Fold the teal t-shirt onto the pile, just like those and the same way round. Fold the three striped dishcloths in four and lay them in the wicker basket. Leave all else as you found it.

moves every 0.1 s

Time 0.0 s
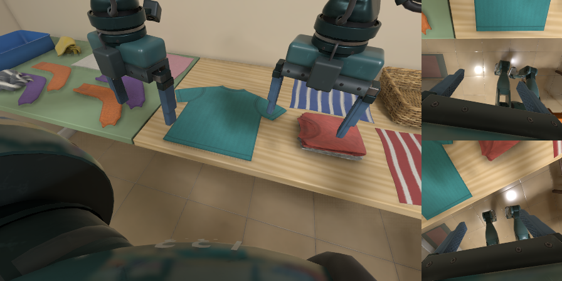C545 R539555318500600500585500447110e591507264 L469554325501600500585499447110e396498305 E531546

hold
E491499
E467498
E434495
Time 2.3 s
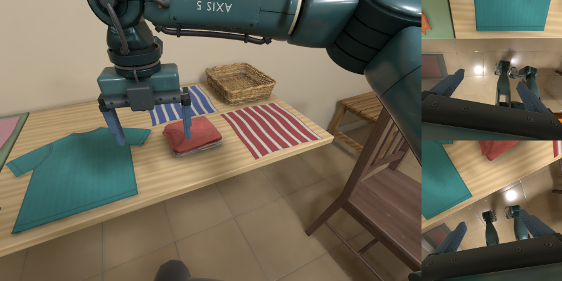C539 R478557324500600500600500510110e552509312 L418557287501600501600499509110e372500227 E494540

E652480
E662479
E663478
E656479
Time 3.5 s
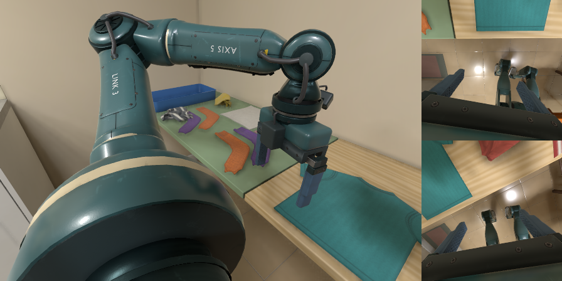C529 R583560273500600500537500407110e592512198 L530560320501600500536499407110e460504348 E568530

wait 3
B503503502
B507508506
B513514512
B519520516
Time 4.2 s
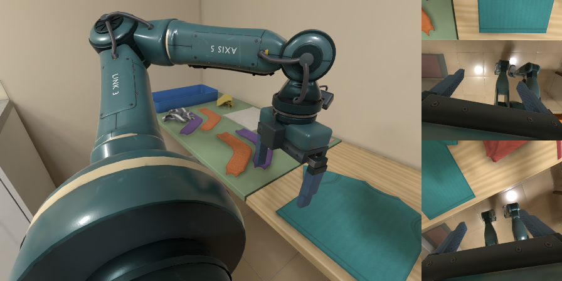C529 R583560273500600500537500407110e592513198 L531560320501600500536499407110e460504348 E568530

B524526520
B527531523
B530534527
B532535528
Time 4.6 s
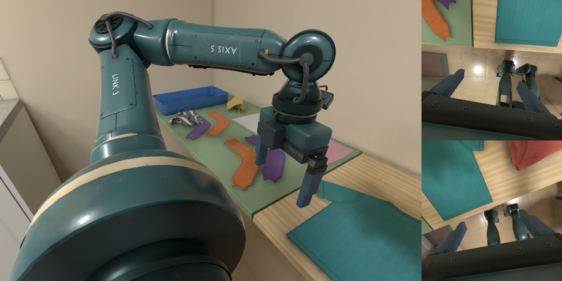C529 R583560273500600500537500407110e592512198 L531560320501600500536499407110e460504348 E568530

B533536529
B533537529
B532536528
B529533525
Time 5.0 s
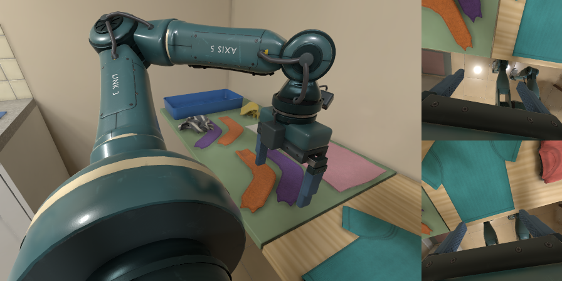C529 R583560273500600500537500407110e592512198 L530560320501600499536499407110e460504348 E568530

B526529523
B522525520
B518519516
B512513511
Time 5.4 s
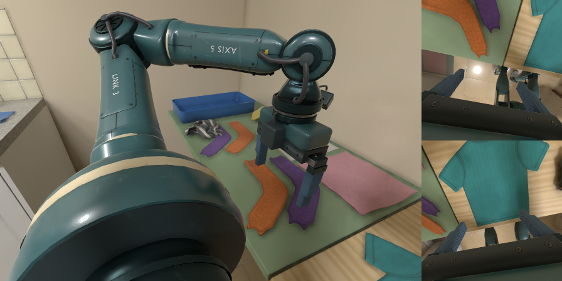C529 R583560273500600500537500407110e592512198 L530560320501600499536499407110e460504347 E568530

B507507506
hold
hold
hold
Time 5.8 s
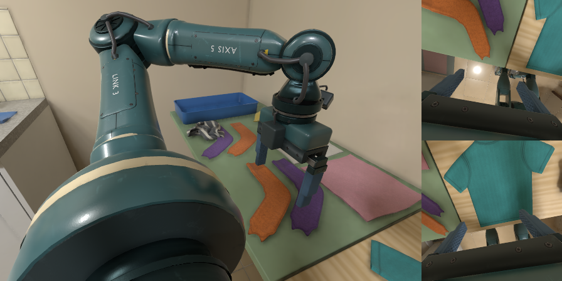C529 R583560273500600500537500407110e592512198 L530560320501600500536499407110e460504348 E568530

hold
hold
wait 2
E493502
E472509
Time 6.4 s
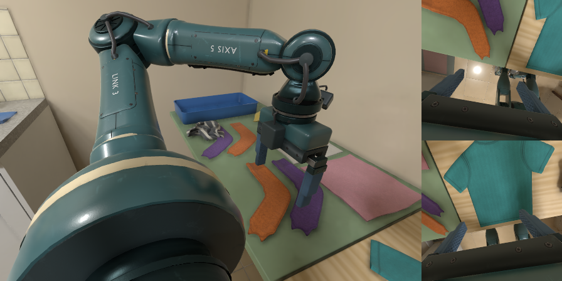C529 R582560273500600500537500407110e592512199 L530560320501600500537499407110e460504348 E568530

E442519
E408530
E379539
E358546
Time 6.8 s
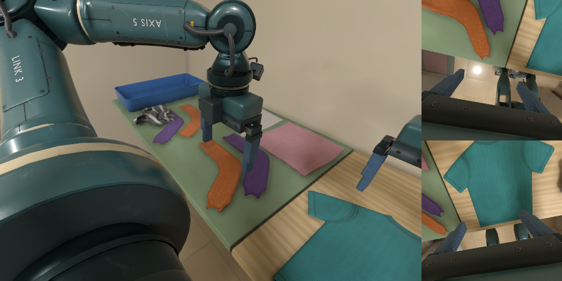C535 R564558299500600500565500424110e597510231 L499558327501600500564499423110e424502331 E549536

E350549
E354547
E370542
E396533
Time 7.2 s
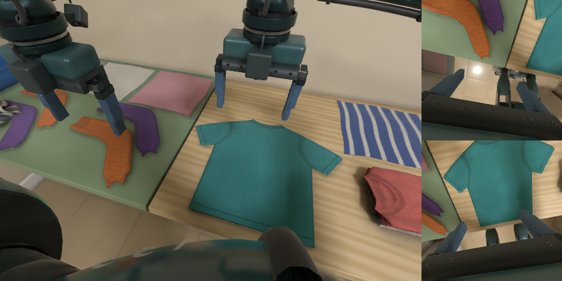C547 R511554327500600500597500476110e577506291 L442554313501600500597499475110e378498272 E514548

E431522
hold
hold
hold
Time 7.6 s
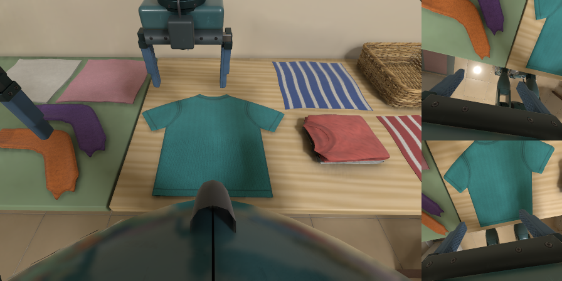C551 R488553329500600500600500499110e561505309 L424553299501600501600499498110e372496244 E500552

hold
hold
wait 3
L499500501500499499500
L498500502500498498500
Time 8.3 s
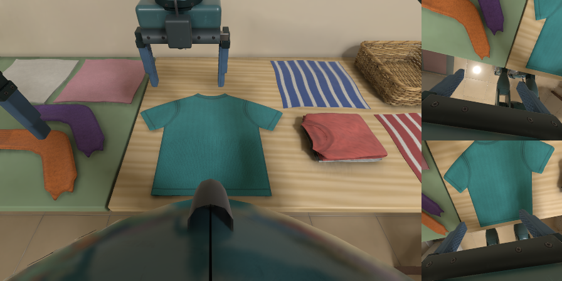C551 R488553329500600500600500500110e560505310 L424553298502600501600498500110e372497243 E500552

L496500503501497497500e496507496
L494501504501496495500e495509493
L493502506501494494500e493513493
L493503507501493493500e492516493
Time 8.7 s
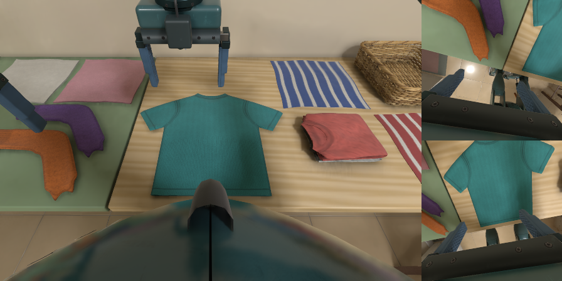C551 R488553329500600500600500500110e560505310 L421553301509600502599491507110e370501241 E500552

L492503508502493491500e492520493
L491504509502493490500e492522493
L492506510501493489500e492524495
L493509512500493488500
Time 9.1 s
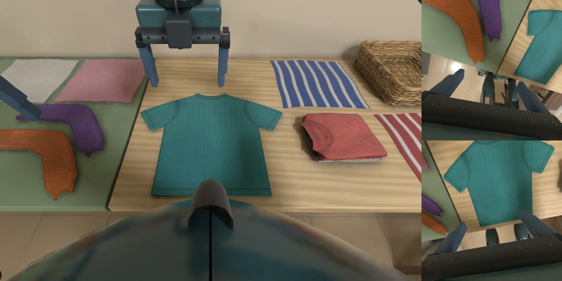C551 R488553329500600500600500500110e560505310 L418555305524597506595475517110e366510238 E500552

L495511514500493488500
L498513515500494487500e493533504
L501514516500495487500e494535507
L505516518499496487500e495535512
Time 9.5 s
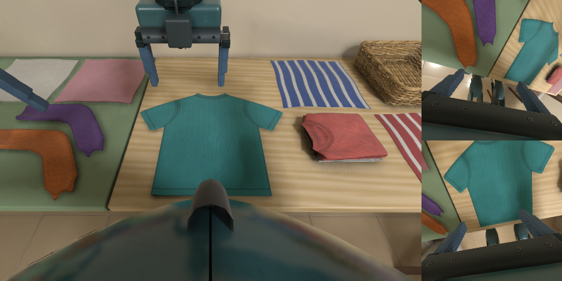C551 R488553329500600500600500499110e560505310 L418560312542590508587457524110e363524240 E500552

L510517520498498487500
Re499500500 L515519522498500488500e501532523
L519519523497501490500e502528526
L524517523497502492500e506524532
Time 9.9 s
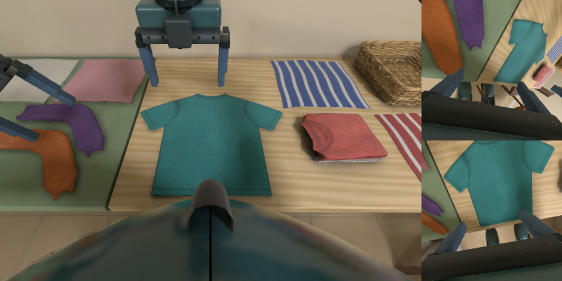C551 R488553329500600500600500499110e560505310 L425568321557582504579444526110e363537250 E500552

L529518523496504493500e508520535
L531517523497506495500e511515538
L533515522498507498500e514510540
L535515521498507501500e516503541
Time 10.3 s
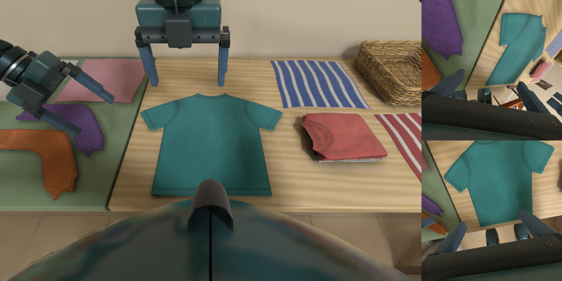C551 R488553329500600500600500500110e560505310 L438575330561579495578441522110e368545266 E500552

L534514520498507503500e518496541
L532512519498508505500e520492540
L528510517500508508500e520486536
L524509516501507510500e522481535
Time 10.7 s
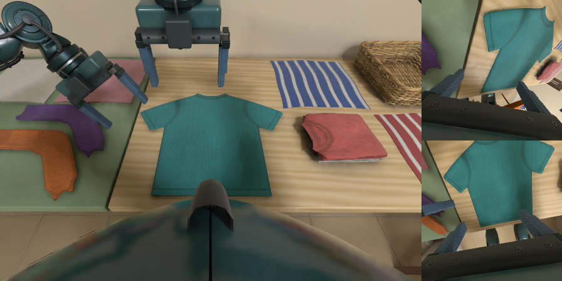C551 R488553329500600500600500499110e560505310 L451580338553584487585449513110e377541283 E500552

L519508516501506512500e522477531
L514506517502505513500e522475528
Re500499500 L509504517504505513500e523473524
L505502517504504514500e523471520
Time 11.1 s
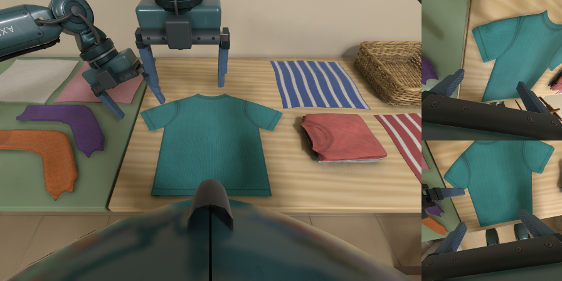C551 R488553329500600500600500499110e560505310 L457583345535593486594465505110e387531295 E500552

L500500517504503514500e522473517
L497497517505502514500e520474513
L494496516506502513500e518474509
L493495515505501512500e517477507
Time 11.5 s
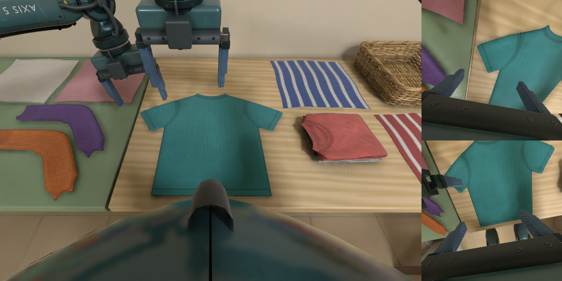C551 R488553329500600500600500499110e560505310 L455582352515599493599485500110e396519301 E500552

L492493514505500511500e515479505
L492492513504500509500e513480503
L492493510504500507500e511484502
L494494508503500506500e508488501
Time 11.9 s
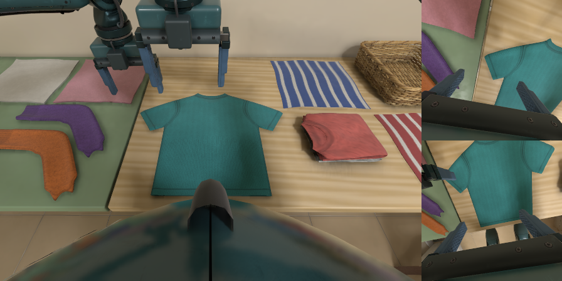C551 R488553329500600500600500499110e560504310 L452579357503600499600497500110e401511302 E500552

L496496505502500504500e506493501
L498498503501500502500
hold
hold
hold
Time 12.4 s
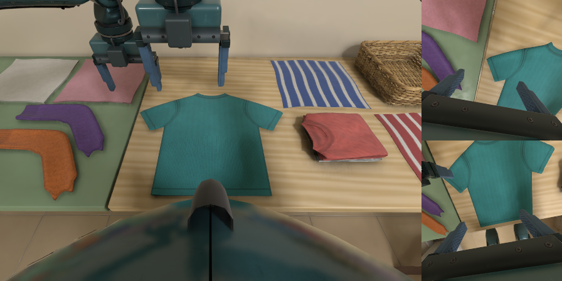C551 R488553329500600500600500499110e560505310 L451578358500600500600500500110e403509302 E500552

L500500500
hold
R500501499500501500500
R499502497500503500495 L500501500500500500496
R499502494500505500500 L500502500
R498503492500506500493 L500503500500500500496
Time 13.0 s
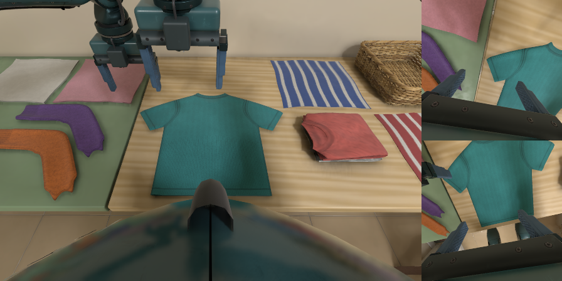C551 R487553328500600500600500495105e560504309 L451578358500600500600500500106e403509302 E500552

R498505490500508500500 L500504500
R497506489500510500493 L501505501500500500496
R497506487500512500500 L501505501
R496507486500513500494 L501505501500500500495
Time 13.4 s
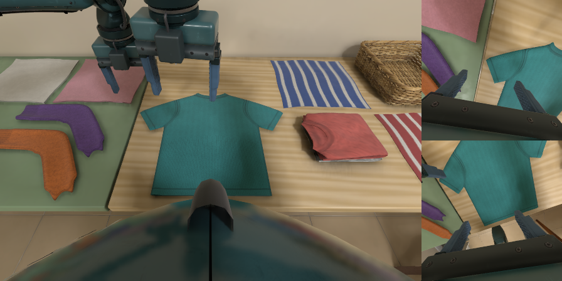C551 R486555323500600500598500481092e560504309 L451580358500600500600500500098e403510303 E500552

R496509485500513500500 L500505500
R496509486500514500493 L500506500500500500496
R497509487500514500500 L501506501
R497509487500514500494 L501506501500500500495
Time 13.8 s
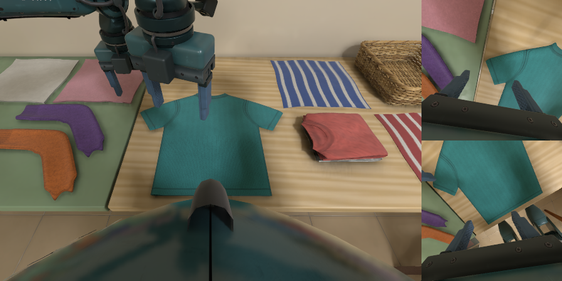C551 R484559317500600500592500462079e559503309 L452582359500600500600500500089e403511304 E500552

R498509487500513500500 L501505501
R497509488500513500493 L500506500500500500495
R497510489500513500500 L501506500
R497511490500514500494 L501506501500500500496
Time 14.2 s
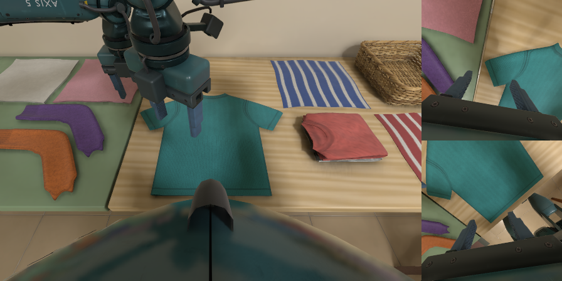C551 R483563312500600500583500444066e558503309 L452585359500600500600500500079e404513304 E500552

R498511490500514500500 L501505501
R498510491500514501496 L500505501501500500495
R498510492500513501500e497497499 L500506500
R497511493499513500497 L500506500500500501495
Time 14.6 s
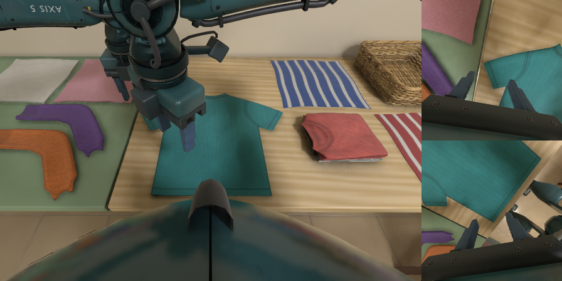C551 R482568308500600501570501428056e557503309 L452587359500600500600500500070e404514305 E500552

R496511493499514500500 L501506501
R495511493500514500497 L501506501500500500496
R493510494500513500500 L501506501
R492510494500513500497 L501506500500500500495
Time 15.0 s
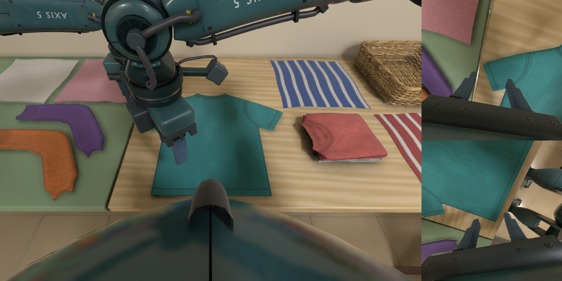C551 R480573305500600500554500416050e554503309 L452590359500600500600500500061e405515305 E500552

R492510496500514500500 L501506501
R491511496500514500496 L501506501500500500496
R490512496500514500500 L500506500
R490513496500513500497 L500506500500500500495
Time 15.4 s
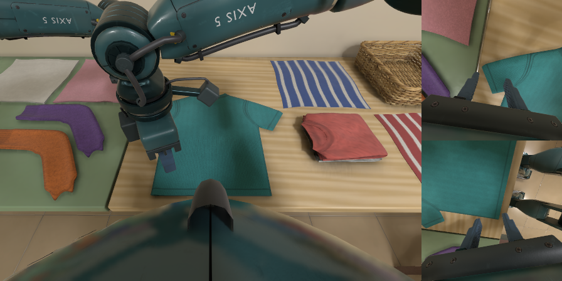C551 R476577303500600500536500407043e549503309 L453592360500600500600500500052e405516306 E500552

R490513497500513500500 L501505501
R490514498500514500497 L501505501500500500495
R490516499501514501500 L501506501
R491518498501513501500 L500506501500500500497
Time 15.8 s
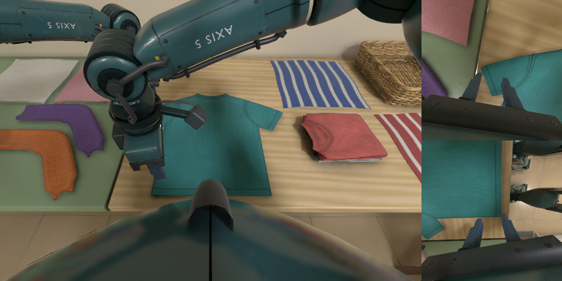C551 R472584302500600500516500401037e543505309 L453595360500600500600500500042e406517307 E500552

R492518499500512500500 L500505500
R493518499500511500500 L500505500500500500497
R494518500500507500500e490506500 L501505500
R496519500500503500497e491506500 L501504501
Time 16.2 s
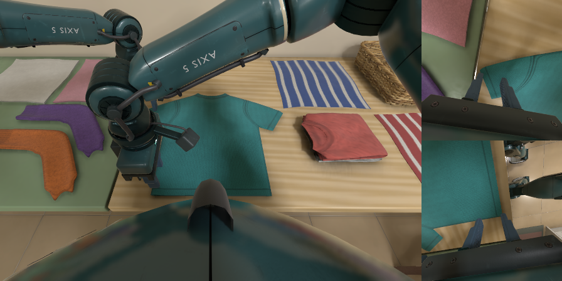C551 R469591302500600500501500400037e538508309 L453597360500600500600500500036e406519307 E500552

R497518500
R498515500 L500501500
R499509500 L500501500
hold
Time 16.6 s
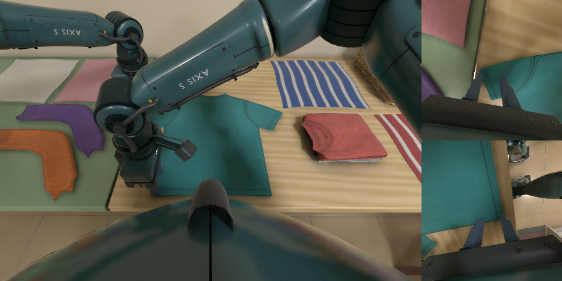C551 R468598302500600500500500400034e536511310 L453598360500600500600500500036e406519307 E500552

hold
R500500500
R500502500 L502502499
R500505501 L503505498
R500506501 L504507498
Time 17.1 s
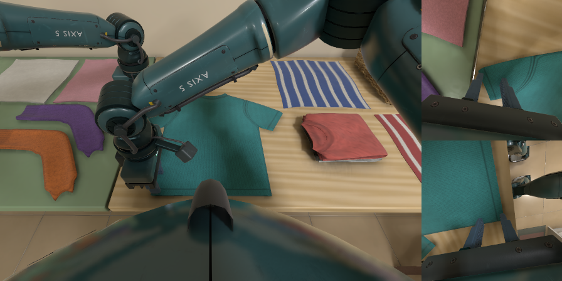C551 R468599302500600500500500400034e536512310 L454599360500600500600500500036e407519307 E500552

R500506501 L505507498
R500505501 L504506499
R500504500 L502505499
R499503500 L500504500
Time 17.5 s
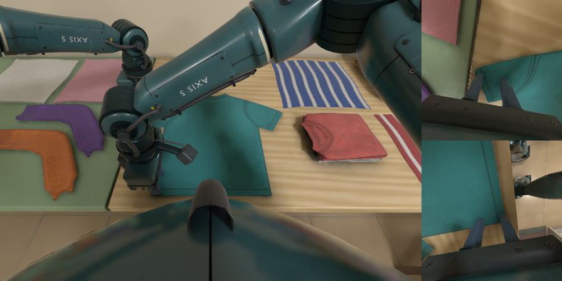C551 R468601302500600500500500400034e535513310 L455601359500600500600500500036e408521308 E500552

R500503500 L500503500
R500503500 L500503500500500500497
R500503500 L500504500500500500508
R500503500 L499504500
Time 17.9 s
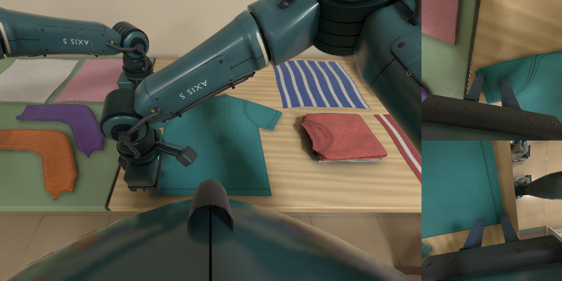C551 R468602302500600500500500400034e535514310 L456602359500600500600500500034e408521308 E500552

R500504500 L499504500
hold
R500503500
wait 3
R500503501500500500494 L500504500500500500495
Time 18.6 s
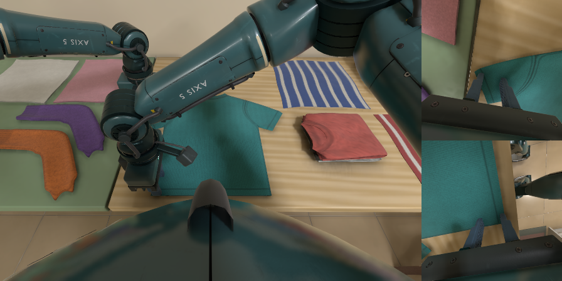C551 R468602302500600500500500400034e535514310 L455602359500600500600500500034e407521308 E500552

L501504500
R500502503500500500494 L501504500500500501494
L502504500
R501503503500500500496 L502504500499500500496
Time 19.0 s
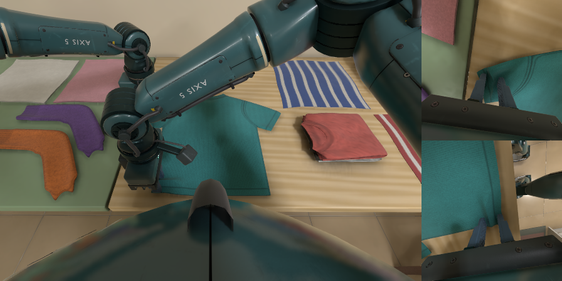C551 R468602303500600499500499400021e535514311 L456602359500600501600500499021e408521309 E500552

R501503504 L502504500
R501503504501500500496 L502504500500500500495
R501503504 L503504500
R501503504500500500495 L502504500500500500496
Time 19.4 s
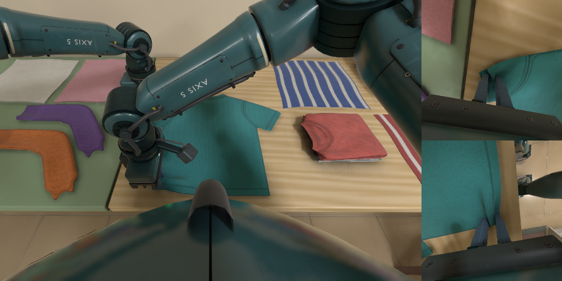C551 R468602304500600500500500400013e535514311 L457602360500600501600500499013e409521309 E500552

R500503505 L503504500
R500503504500500500497 L503504500499500500497
R500503504 L503504499
R501503504501500500497 L503504499500500500497
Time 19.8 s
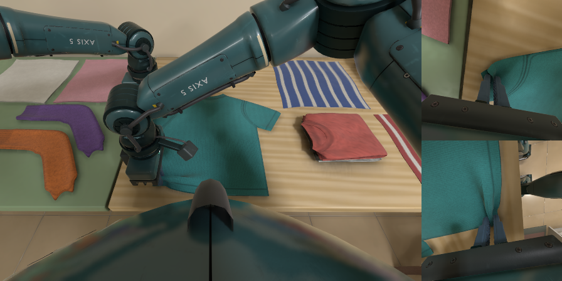C551 R468602305499600500500500400005e536515311 L458602360500600500600500500005e409522309 E500552

R501503504 L503504499
R501503503 L502504500
L502504500
hold
